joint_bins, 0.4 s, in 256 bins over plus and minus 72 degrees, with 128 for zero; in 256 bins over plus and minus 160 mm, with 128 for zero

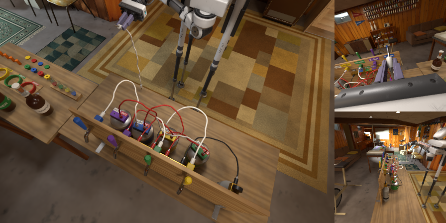R joints 112 97 -54 126 -95 43 31, 662 -249 620, 97 -1 -22, -1 -100 1, 16. Torso joints 665. Base. Camera 1172 204 1085, -44 -17 -88, -45 89 5

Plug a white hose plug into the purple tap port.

128 128 128 128 128 128 128 1 128 128 128 128
